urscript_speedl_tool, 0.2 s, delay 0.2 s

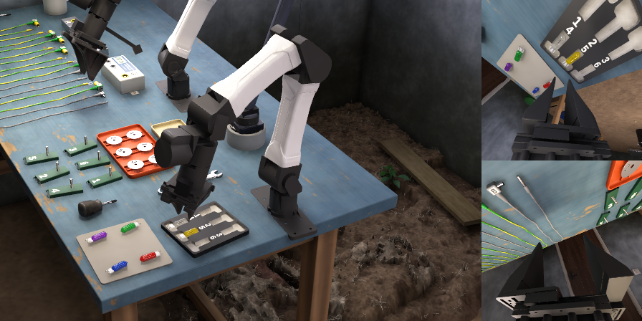R -374 970 1905, -45 81 -39, 43 -19 -88, 75. L -86 1010 1356, -27 96 -10, 91 22 -35, 22. Camera 1087, 2 54 84, 100 -3 0

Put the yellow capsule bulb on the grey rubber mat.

speedl(in_tool([0.000, 0.000, 0.000, 0.00, 0.00, 0.00]), a=5) # right
rq_move(0) # right
speedl(in_tool([0.010, -0.005, 0.043, -0.08, -0.09, 0.72]), a=5) # left
rq_move(179) # left
